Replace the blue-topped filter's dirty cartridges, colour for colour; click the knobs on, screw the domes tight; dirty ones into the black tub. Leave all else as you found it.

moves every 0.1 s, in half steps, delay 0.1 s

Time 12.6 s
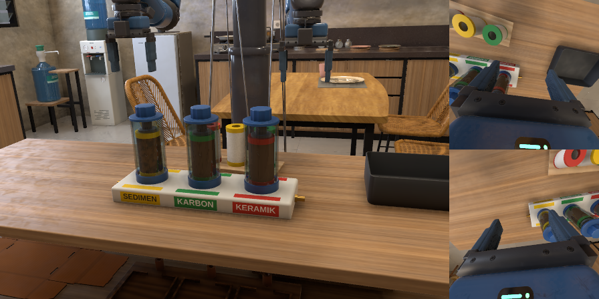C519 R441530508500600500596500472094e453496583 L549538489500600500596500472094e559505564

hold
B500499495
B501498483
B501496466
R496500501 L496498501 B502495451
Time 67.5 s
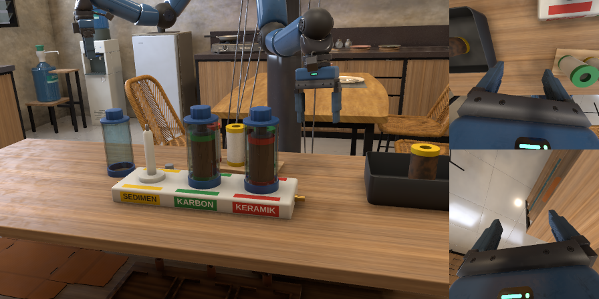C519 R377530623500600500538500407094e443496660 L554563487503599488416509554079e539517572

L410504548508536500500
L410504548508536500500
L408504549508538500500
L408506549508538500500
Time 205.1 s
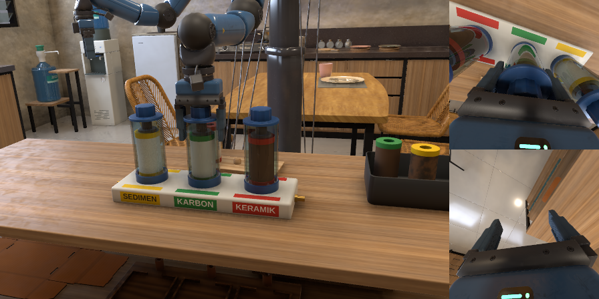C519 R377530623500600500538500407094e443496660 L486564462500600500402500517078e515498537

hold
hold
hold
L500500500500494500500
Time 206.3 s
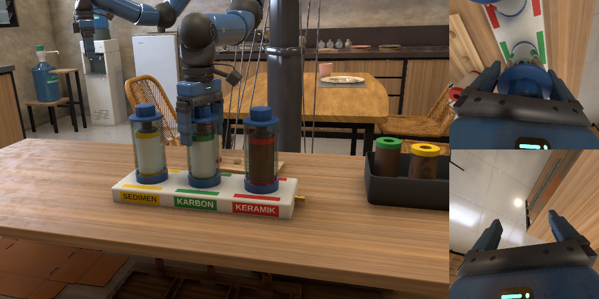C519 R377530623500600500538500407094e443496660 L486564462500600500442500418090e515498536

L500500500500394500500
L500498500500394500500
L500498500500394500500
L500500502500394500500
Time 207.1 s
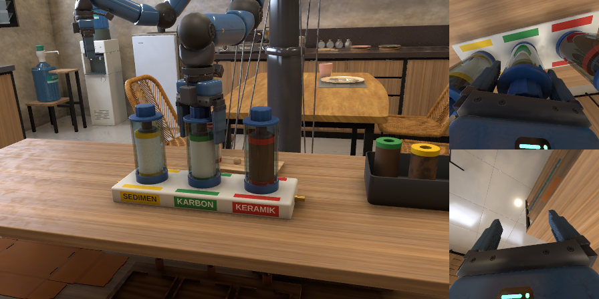C519 R377530623500600500538500407094e443496660 L486564462500600500584500446090e515498536

L502500500500394500500
L500500500500394500500
L500500500500394500500
L500498500500394500500
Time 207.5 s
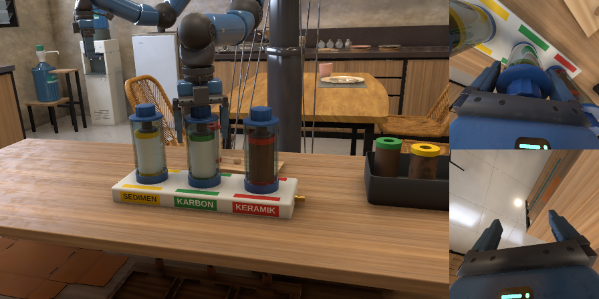C519 R377530623500600500538500407094e443496660 L486564462500600500597500523090e515498536

L500498500500394500500
L500498500500400500500
L500500502500438500500
hold
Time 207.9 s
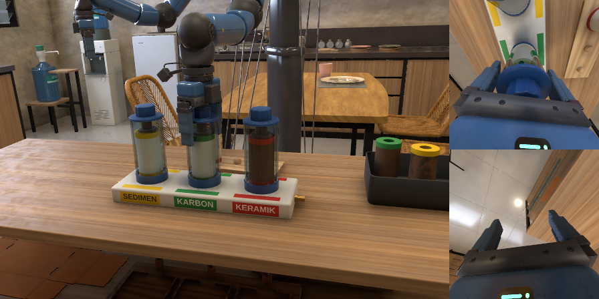C519 R377530623500600500538500407094e443496660 L486564462500600500552500585090e515498536

hold
hold
L500500500500500500460
L500500500500500500460
L500498500500500500460
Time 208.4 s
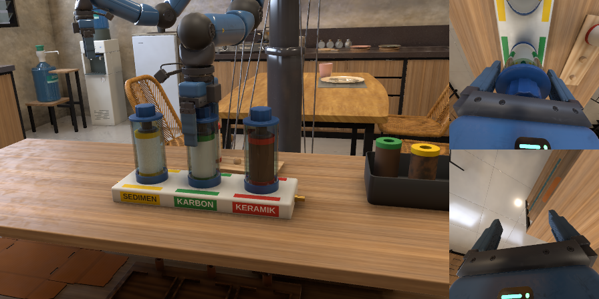C519 R377530623500600500538500407094e443496660 L486564463500600500544500590090e515498536

L500498500500500500460
L502498502500500500490
L502498502500500500490
L502498502500524500490
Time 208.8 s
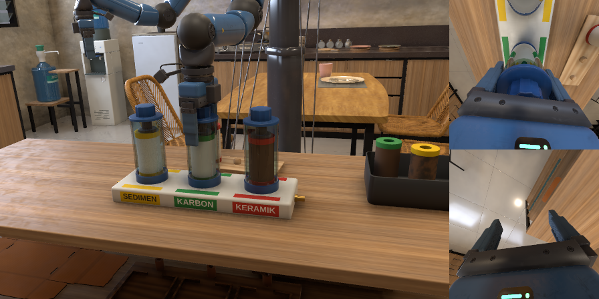C519 R377530623500600500538500407094e443496660 L485564462500600500544500590079e515498536

L500498502500566500500
L500498502500596500500
L500498502500606500500
L502498502500606500500
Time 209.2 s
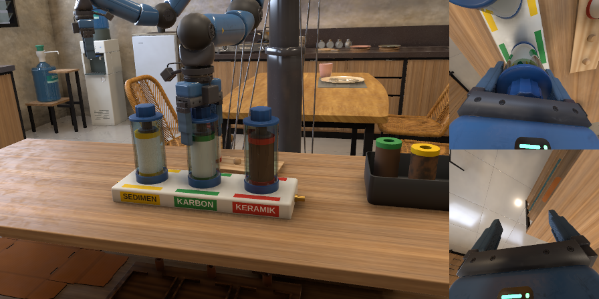C519 R377530623500600500538500407094e443496660 L486564462500600500577500563079e515498536

L502498502500606500500
L500498502500606500500
L500498502500606502500
L500498502500606502500
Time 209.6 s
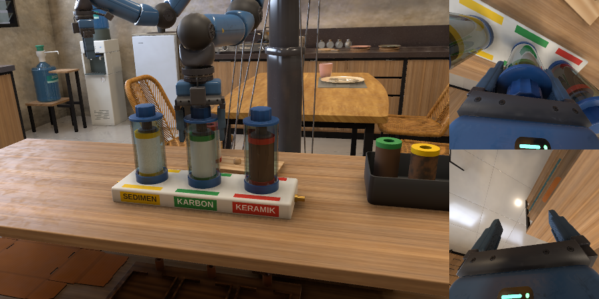C519 R377530623500600500538500407094e443496660 L486564462500600500599500487079e515498536

L500498502500606500500
L500498502500604500500
L500498502500606500500
L500498502500606500500
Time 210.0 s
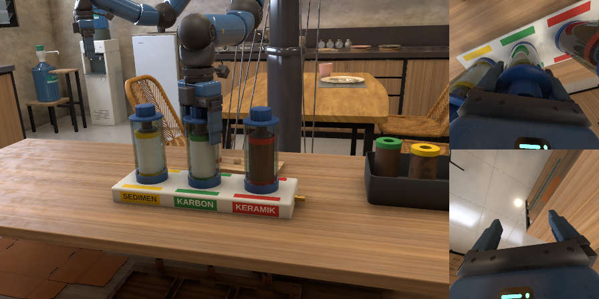C519 R377530623500600500538500407094e443496660 L486565462500600500560500420079e515498537

L500498502500606500500
L500498502500606500500
L500498502500606500500
L500498502500606500500
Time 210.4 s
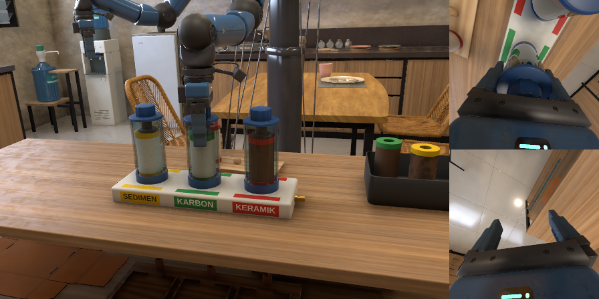C519 R377530623500600500538500407094e443496660 L486565462500600500484500401079e515498537

L500498502500606500500
L500498502500606500500
L501498504500606500500
L501498504500592500500
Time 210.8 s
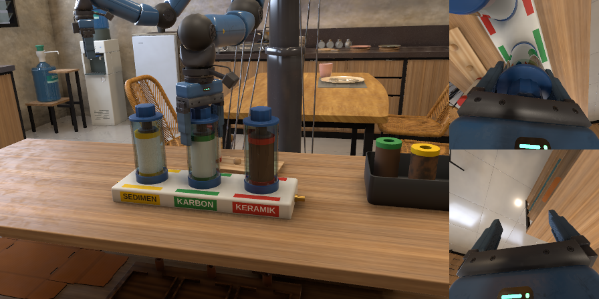C519 R377530623500600500538500407094e443496660 L486565462500600500417500444079e515498536

L501498504500566500500
L501498504500538500500
L501498504500516500500
hold
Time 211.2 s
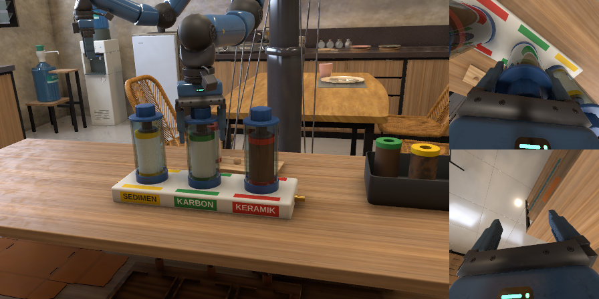C519 R377530623500600500538500407094e443496660 L486565462500600500401500490079e515498536

hold
L501498504500508500515
hold
hold
L498498502500506500500
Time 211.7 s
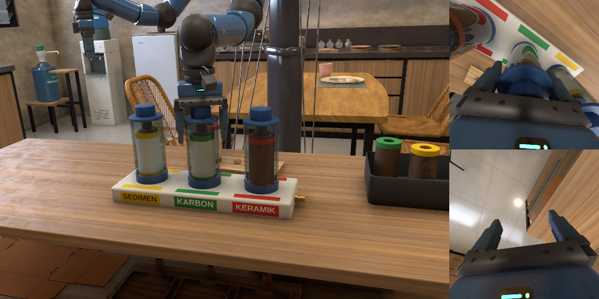C519 R377530623500600500538500407094e443496660 L486565462500600500400500491093e515498536

hold
L500500500
L502486500
L502460500
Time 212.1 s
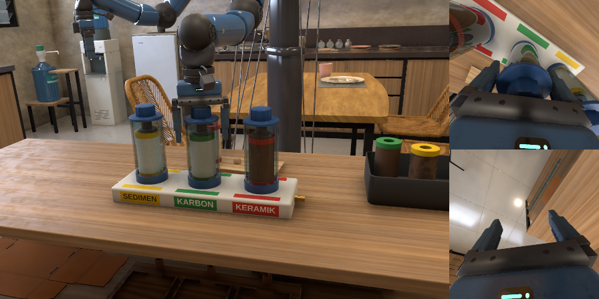C519 R377530623500600500538500407094e443496660 L486564463500600500400500493094e515498536

L502434500
L502416500
L513416495500498500500
L530430487500496502500
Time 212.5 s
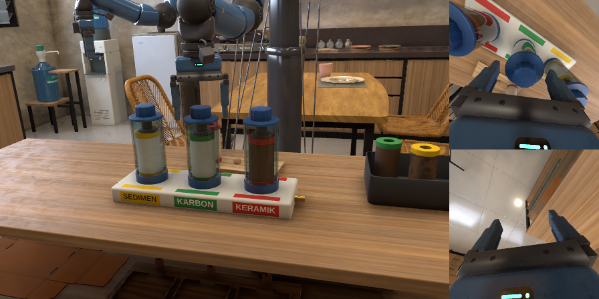C519 R377530623500600500538500407094e443496660 L486549462500600500400500493094e515498537

L555452480502494502500
L580474474502494500500
L598490471500494498500
L602502472500492498500
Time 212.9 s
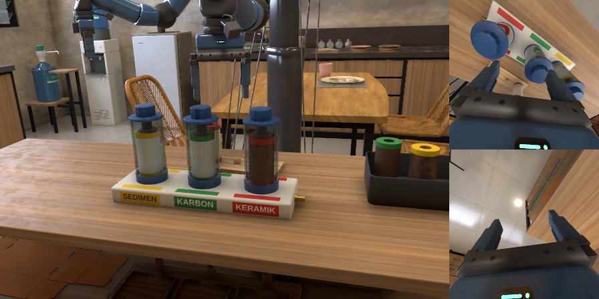C519 R377530623500600500538500407094e443496660 L500540458499600500401499489094e520497533

L589508477
L564512484500496500500
L537510492
L514506497500498498500
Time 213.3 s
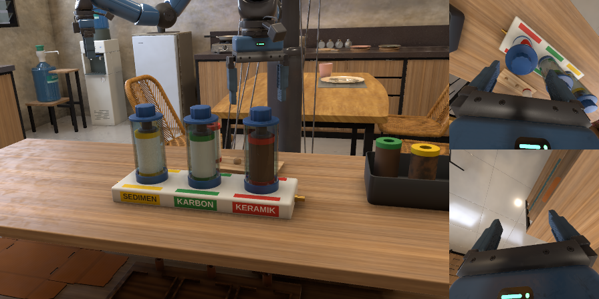C519 R377530623500600500538500407094e443496660 L517542453499600500401499485094e528497531

hold
hold
hold
hold
